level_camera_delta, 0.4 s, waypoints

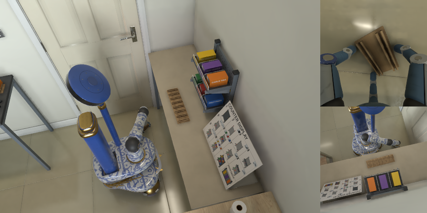R -340 2198 1432, 0 100 1, 16 -1 99, 96, tips 0 -53 146, 51 31 147, -48 26 147. Base. Camera 2217, -6 79 61, 100 8 0

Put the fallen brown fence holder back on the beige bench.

R500501501500502500497t500500500i495496500m500501500 B500500500
